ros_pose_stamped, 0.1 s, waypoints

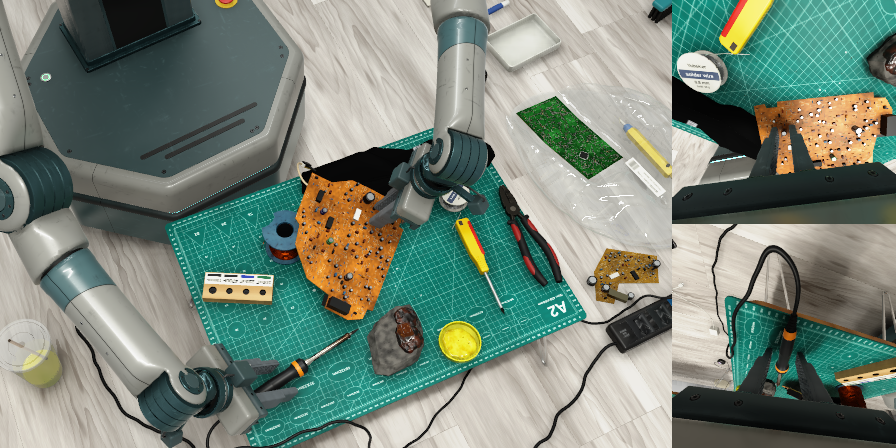R 703 -124 298, -3 61 -79, -100 -5 0, 44. L 544 173 321, -32 -24 -92, 64 -77 -2, 20. Base. Camera 1090 -295 1584, -40 27 -88, 53 85 2
right_pose: {position: {x: 0.7032, y: -0.1244, z: 0.2979}, orientation: {x: -0.685, y: 0.653, z: 0.234, w: 0.221}}
right_gripper: {position: 0.0436}
left_pose: {position: {x: 0.5437, y: 0.1726, z: 0.3208}, orientation: {x: 0.920, y: 0.334, z: -0.195, w: 0.060}}
left_gripper: {position: 0.0195}
base: {forward: 0.0000, left: 0.0000, turn_left: 0.000}

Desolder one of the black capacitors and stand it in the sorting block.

right_pose: {position: {x: 0.7033, y: -0.1241, z: 0.2976}, orientation: {x: -0.682, y: 0.657, z: 0.234, w: 0.221}}
left_pose: {position: {x: 0.5440, y: 0.1727, z: 0.3205}, orientation: {x: 0.921, y: 0.333, z: -0.193, w: 0.060}}
base: {forward: 0.0003, left: -0.0002, turn_left: 0.000}
